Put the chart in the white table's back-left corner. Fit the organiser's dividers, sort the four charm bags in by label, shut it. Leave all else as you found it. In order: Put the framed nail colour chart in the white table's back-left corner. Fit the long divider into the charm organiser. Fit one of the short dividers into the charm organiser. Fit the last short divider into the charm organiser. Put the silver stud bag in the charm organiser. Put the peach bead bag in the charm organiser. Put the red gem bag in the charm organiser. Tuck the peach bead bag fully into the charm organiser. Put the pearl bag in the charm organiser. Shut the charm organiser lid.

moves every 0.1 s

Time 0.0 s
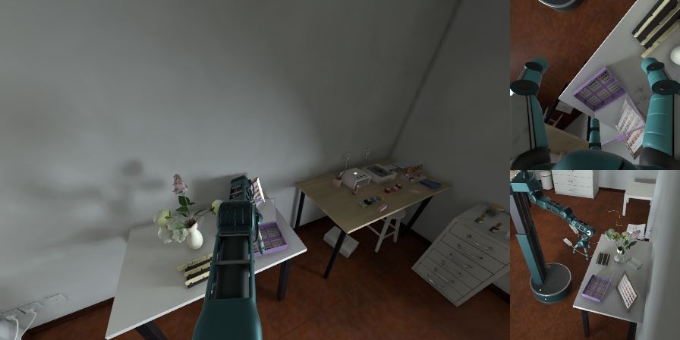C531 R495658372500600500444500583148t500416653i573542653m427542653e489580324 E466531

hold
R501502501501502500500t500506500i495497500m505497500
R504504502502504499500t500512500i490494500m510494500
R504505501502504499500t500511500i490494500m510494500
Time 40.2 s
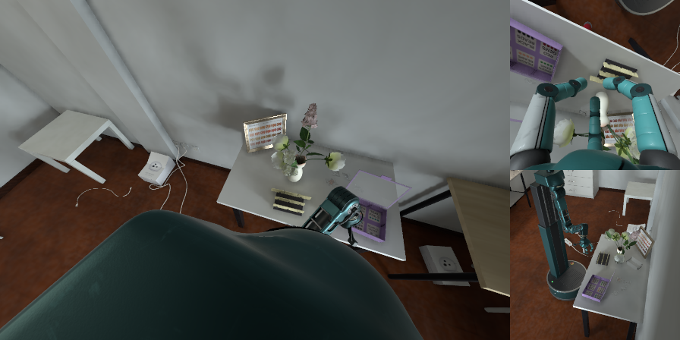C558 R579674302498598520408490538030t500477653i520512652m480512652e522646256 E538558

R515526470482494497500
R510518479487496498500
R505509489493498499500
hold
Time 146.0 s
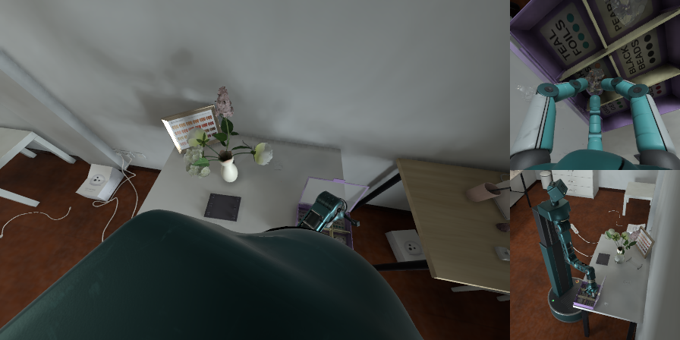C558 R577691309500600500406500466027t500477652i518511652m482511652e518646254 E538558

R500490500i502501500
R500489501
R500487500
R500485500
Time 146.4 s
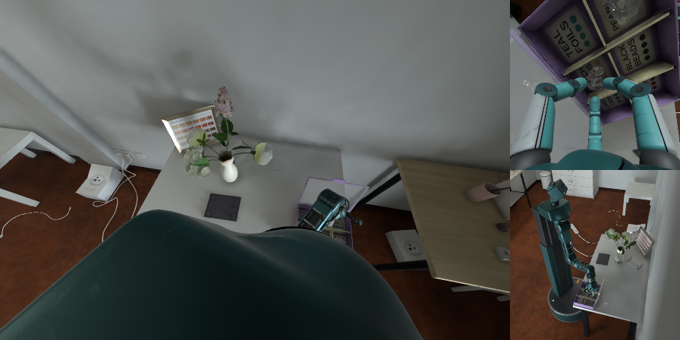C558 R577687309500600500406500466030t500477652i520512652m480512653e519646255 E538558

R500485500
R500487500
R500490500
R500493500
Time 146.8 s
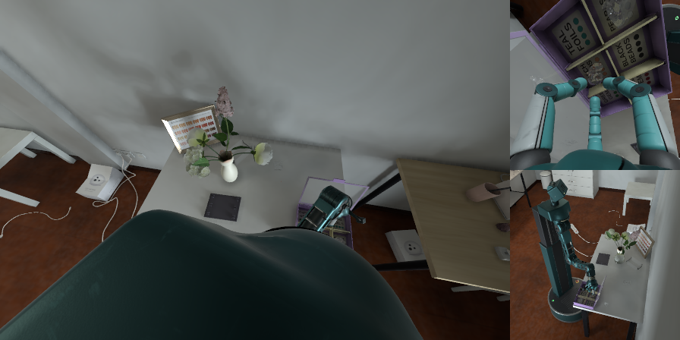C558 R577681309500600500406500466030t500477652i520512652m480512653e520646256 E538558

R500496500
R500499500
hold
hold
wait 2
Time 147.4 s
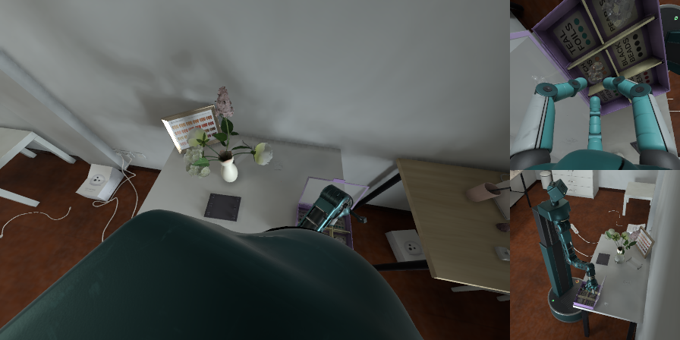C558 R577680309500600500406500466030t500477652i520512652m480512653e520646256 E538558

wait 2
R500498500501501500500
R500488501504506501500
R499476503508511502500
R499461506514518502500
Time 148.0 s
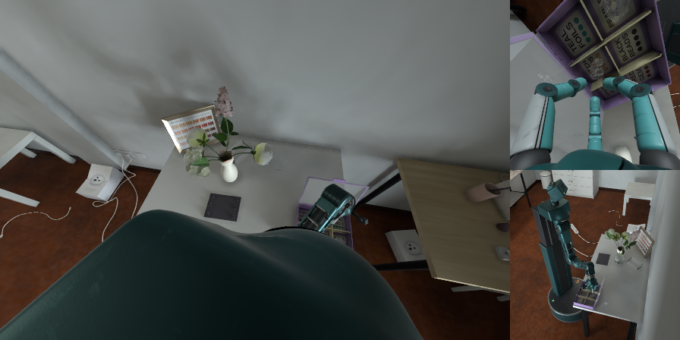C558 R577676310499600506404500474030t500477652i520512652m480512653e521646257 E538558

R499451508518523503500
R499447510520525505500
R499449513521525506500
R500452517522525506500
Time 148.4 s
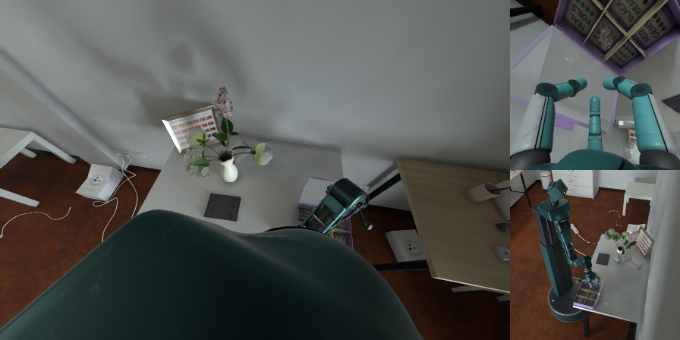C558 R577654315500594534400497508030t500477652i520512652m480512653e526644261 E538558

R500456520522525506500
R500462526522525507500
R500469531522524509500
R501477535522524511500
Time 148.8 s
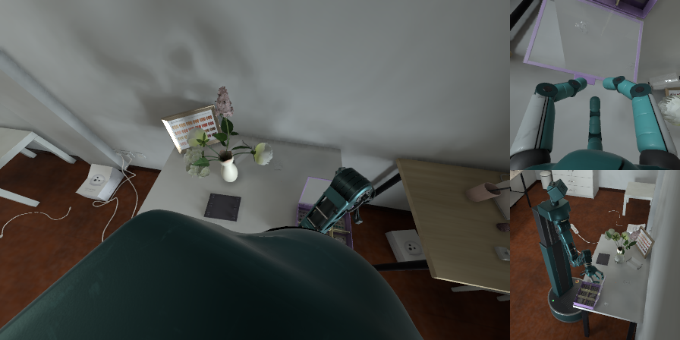C558 R577638326508579561410479539030t500477652i520512652m480512653e530641268 E538558

R501484539523524512500
R500490541523524514500
R499495541522524515500
R497499540521526517500
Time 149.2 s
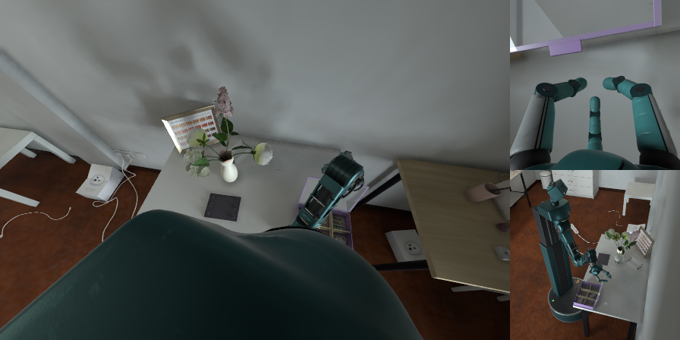C558 R577632343520559578435448555030t500477652i520512652m480512653e530640273 E538558

R496503539520527519500
R495507536518528520500
R494512533516528521500
R493516529513529522500
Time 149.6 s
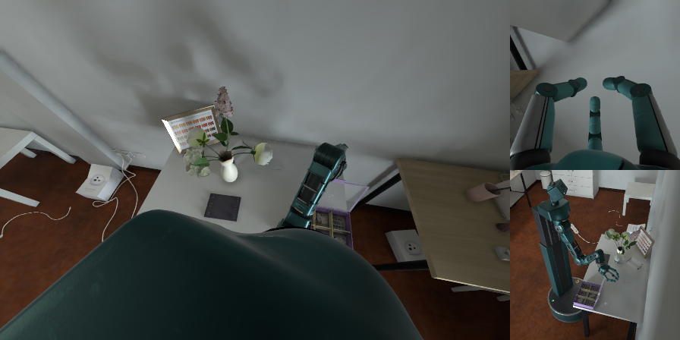C558 R575635358537546581477421556030t500477652i520512652m480512653e527638278 E538558

R493519526511530522500
R492521523509530522500
R491522521508530522500
R489523519507530521500
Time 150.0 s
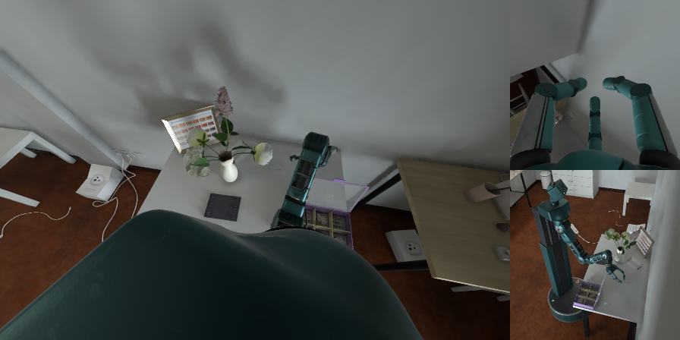C558 R572644368554551567526414544030t500477652i520512652m480512653e525635286 E538558

R487524517506530521500
R485525515505530522500
R483524514505529521500
R481525513505529521500
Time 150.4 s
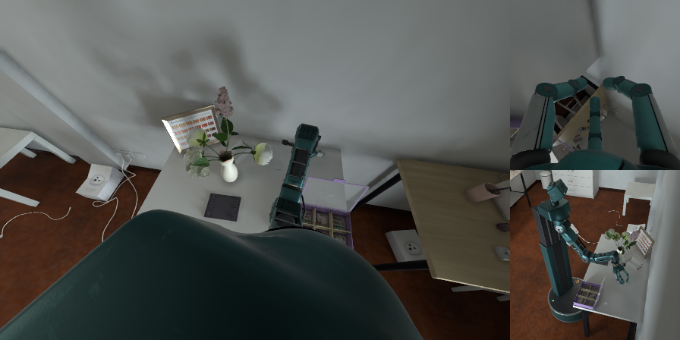C558 R566655374562564545565426518030t500477652i520512652m480512653e524630293 E538558

R479525511505530521500
R478524510504530521500
R478524510504529521500
R478524509504529521500
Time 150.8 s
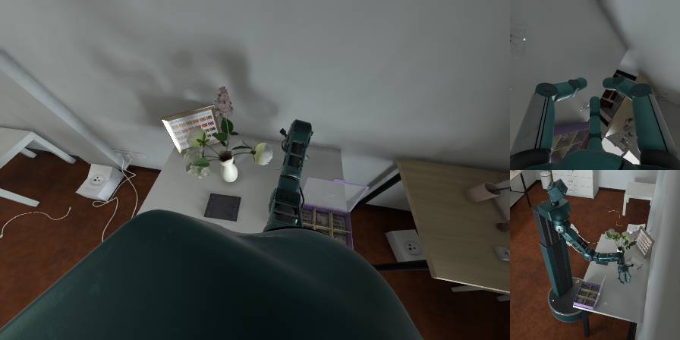C558 R557665378555580523583448481030t500477652i520512652m480512653e523625299 E538558

R477524509504530521500
R476523509504530521500
R476524508503529521500
R476523507503529520500
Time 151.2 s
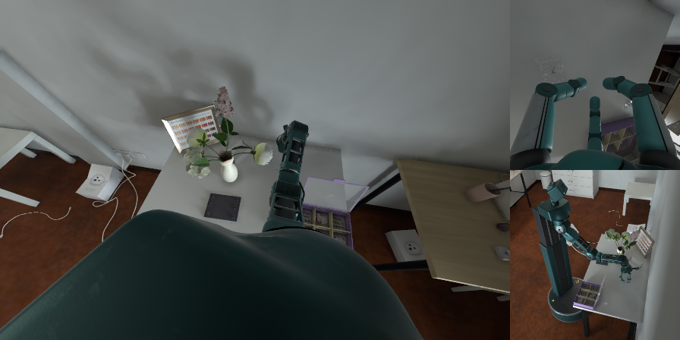C558 R546676381535593507578475443030t500477652i520512652m480512653e524621303 E538558

R476523506503529520500
R476522506502528519500
R479520506502526518500
R483515504502520514500
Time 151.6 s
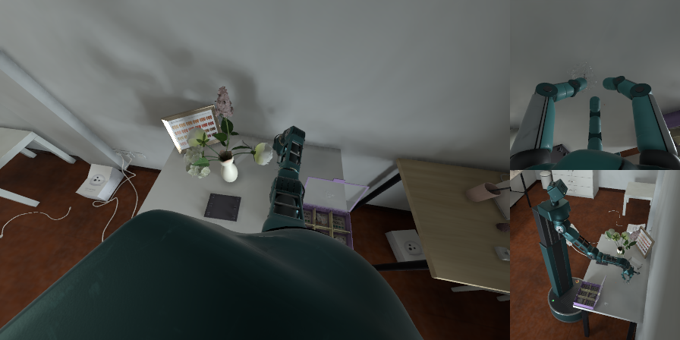C558 R535685384510600500553495415030t500477652i520512652m480512653e524620305 E538558

R489511503501514510500
R494506501501507505500
R498502501501502502500
R500500500
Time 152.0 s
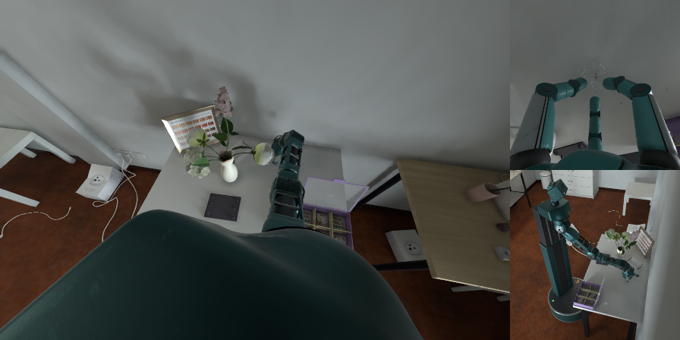C558 R532688384500600500542500409030t500477652i520512652m480512653e524620305 E538558

R501499500500500500500
hold
hold
R501509500
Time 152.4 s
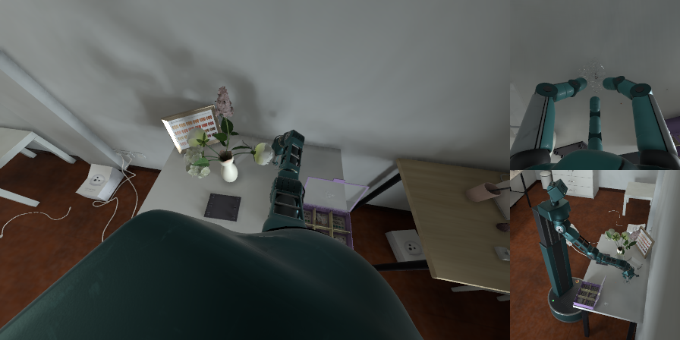C558 R532688385500600500542500409030t500477652i520512652m480512653e524620305 E538558

R502517500
R502520500
R501518500
R500514500
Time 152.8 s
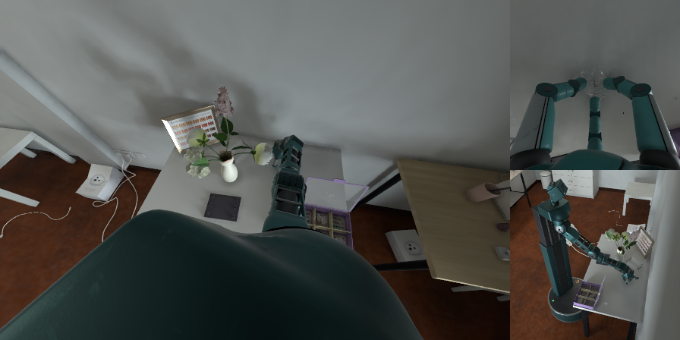C558 R532696384500600500542500409030t500477652i520512652m480512653e525616308 E538558

R500510500
R500506500
R500502500
hold
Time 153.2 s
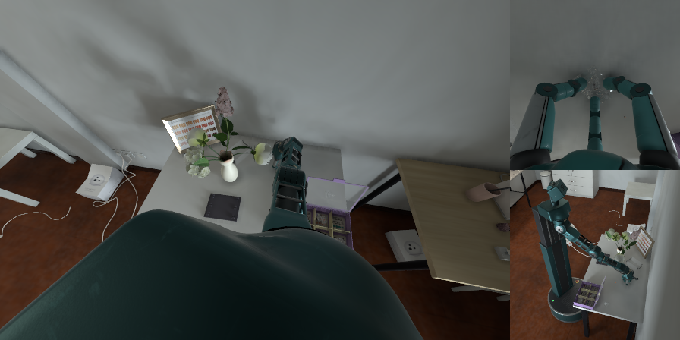C558 R532698385500600500542500409030t500477652i520512652m480511652e526613310 E538558

hold
hold
Rt500501500i499499500m501499500
Rt500507500i494496500m506497500
Rt500512500i490494500m510494500
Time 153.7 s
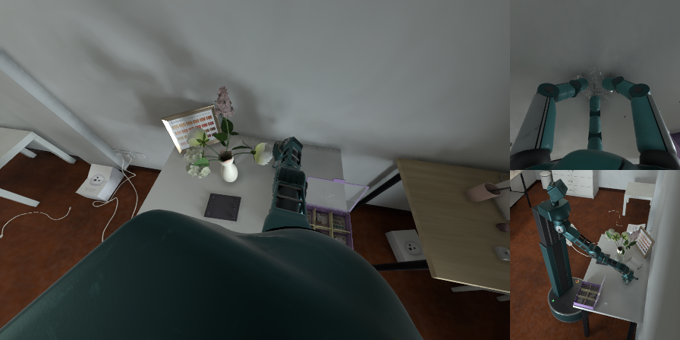C558 R532698385500600500542500409023t500480652i517510653m483510652e525614310 E538558

Rt500501499i498499499m502499499
Rt500504498i493496497m506496497
Rt500504498i493496497m506497497
hold
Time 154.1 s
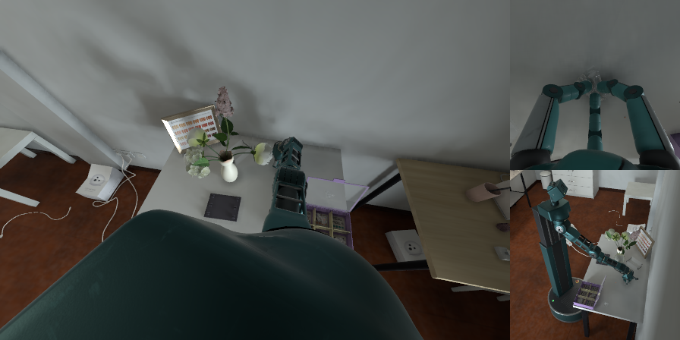C558 R532698384500600500542500409007t500487651i510506650m490506650e525614310 E538558

Ri496498499
R500499500m502499500
hold
hold
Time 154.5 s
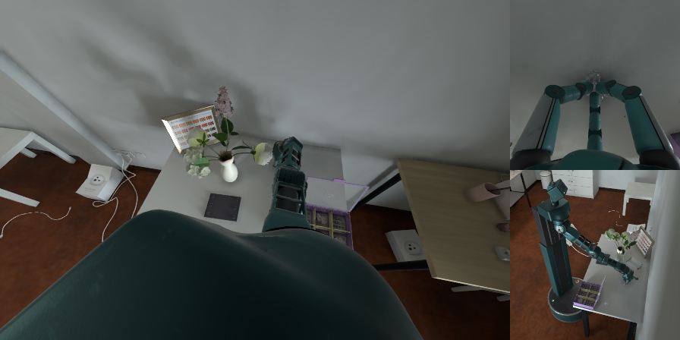C558 R532698385500600500542500409005t500488651i509505651m491505651e525614310 E538558

hold
R500499500
hold
R500499500t500501500
hold
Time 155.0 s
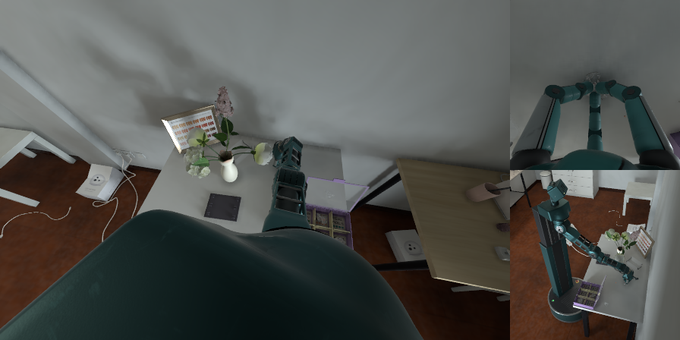C558 R532698385500600500542500409005t500488651i509505650m491505651e525614310 E538558

hold
Rt500501500m502499499
hold
R500497500i498499499
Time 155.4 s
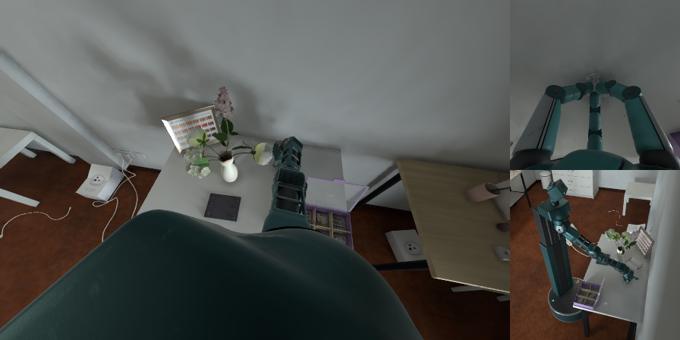C558 R532698385500600500542500409005t500489651i509505651m491505651e525614310 E538558

R500492500
R500484500
R500477500
R500475500
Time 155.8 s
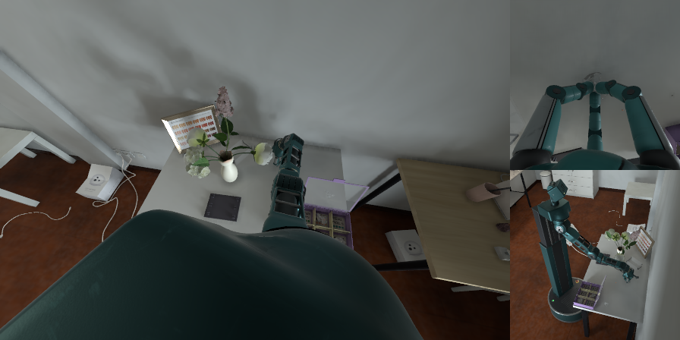C558 R532692385500600500542500409005t500489651i509505651m491505650e524618306 E538558

R500479499
R500485500
hold
hold
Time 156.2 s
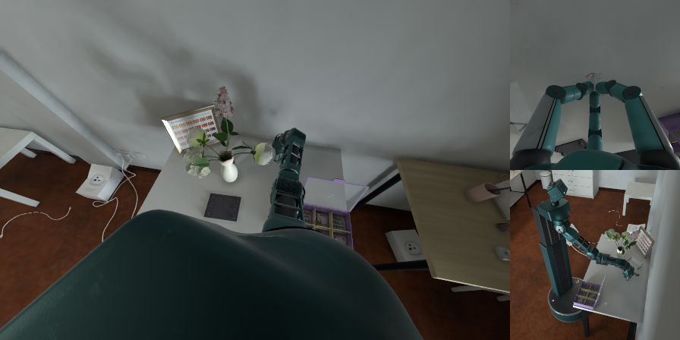C558 R532685385500600500542500409005t500489651i509505651m491505650e524620305 E538558

hold
hold
hold
R504498488499502501500
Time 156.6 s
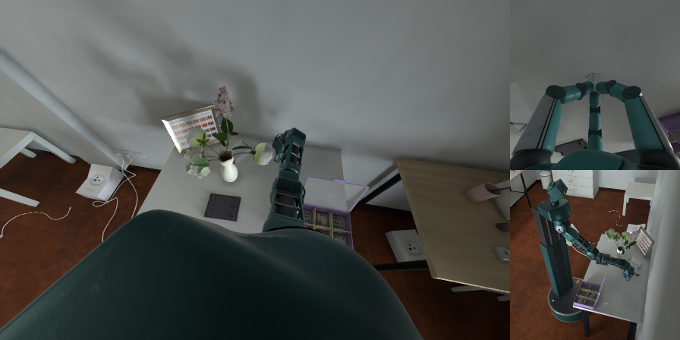C558 R532685385500600500542500409005t500489651i509505651m491505650e524620305 E538558

R509496475499504502500
R512495460499506503500
R511492451499508503500
R506489445499511502500
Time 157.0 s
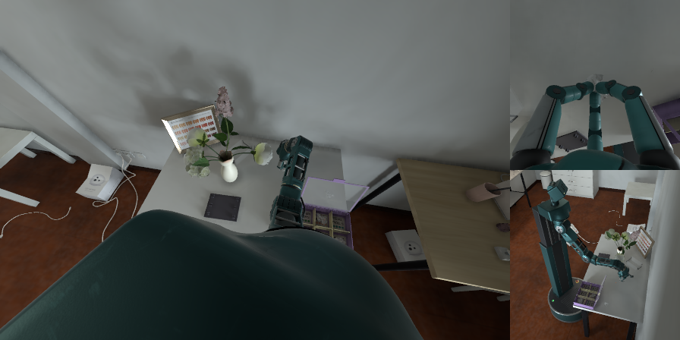C558 R536683370496600499534501406004t500489651i509505651m491505650e524631291 E538558

R500486445500512501500
R493482446501511500500
R489479447502510498500
R490477448504508496500
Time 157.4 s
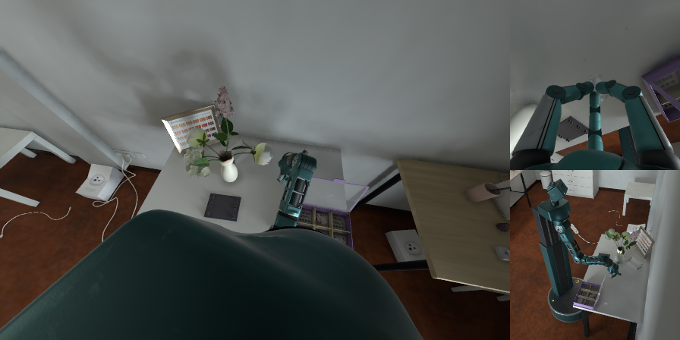C558 R535676347497600503519503402004t500489651i509505651m491505650e519643271 E538558

R494478448505505495500
R505482448504505494500
R515488449503506495500
R523497450501508497500
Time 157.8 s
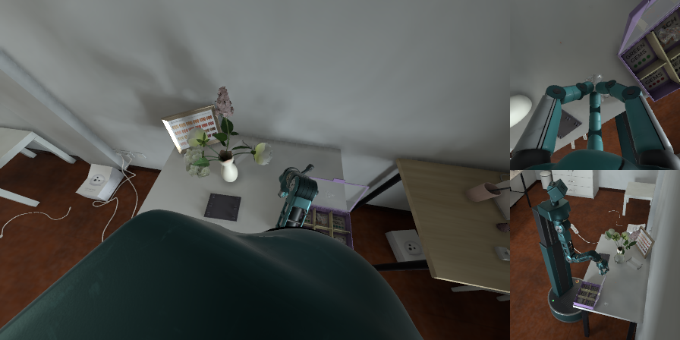C558 R537668326505599510511510401004t500489651i509505651m491505650e513647252 E538558

R527506450498510499500
R528514452496511501500
R527518454495511502500
R525522456495511502500
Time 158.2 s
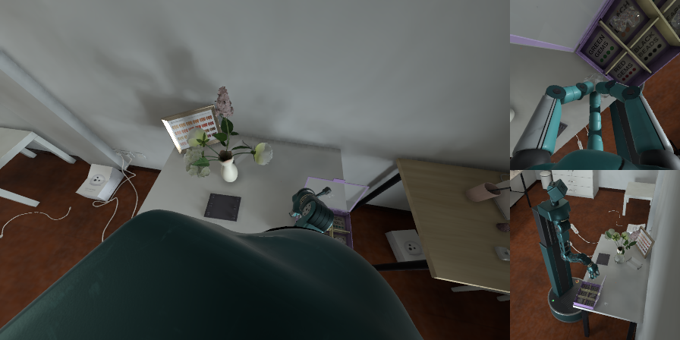C558 R548672306505600506496507400004t500489651i509505650m491505650e506647241 E538558

R522524458495510503500
R516523466496509503500
R510519477497507503500
R505511489m502499499
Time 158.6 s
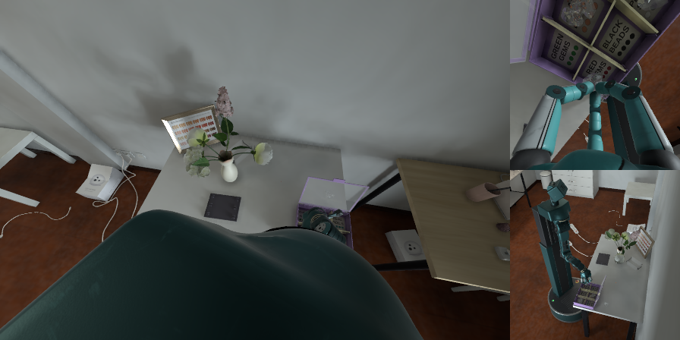C558 R555681292500600501483501401004t500489651i508505650m491505650e501647238 E538558

R502504496
hold
hold
Ri498499499
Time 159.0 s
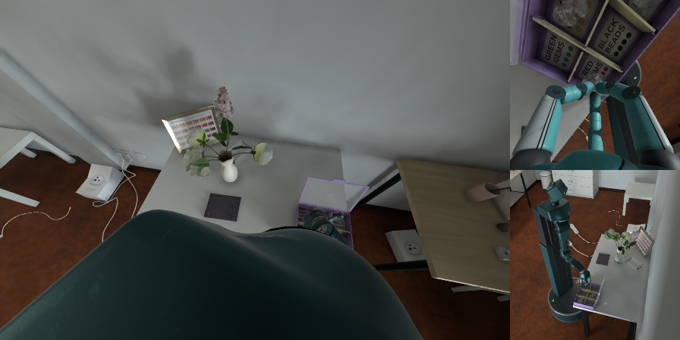C558 R555682290500600500482500402004t500489651i508505650m491505651e501647238 E538558

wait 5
Rt500501499
hold
Rt500501500
hold
hold
hold
Rm503498499
hold
hold
Rt500502499i497498499
hold
hold
hold
hold
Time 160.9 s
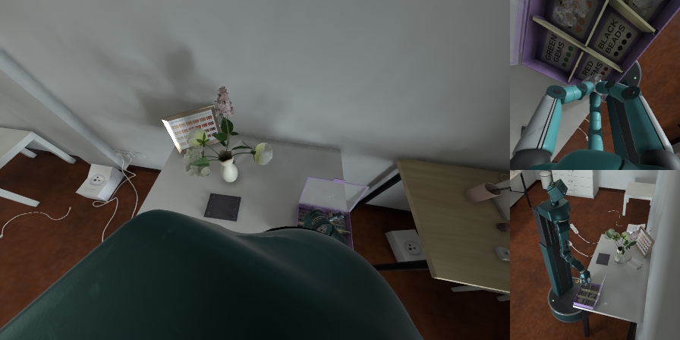C558 R555682290500600500482500402004t500489651i509505651m491505651e501647238 E538558

hold
hold
hold
hold
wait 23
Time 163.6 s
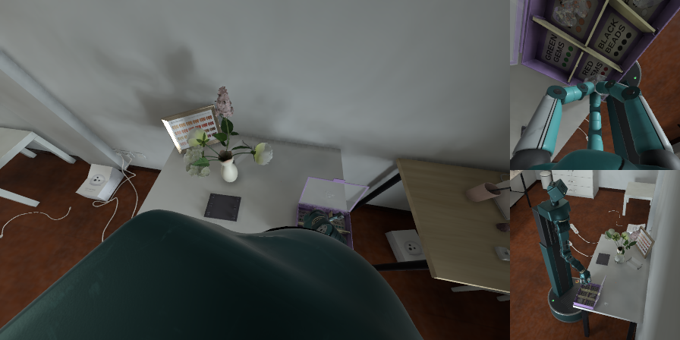C558 R555682290500600500482500402004t500490651i509505651m491505651e501647238 E538558

R500508500
R500517500
R499522500
R500522500
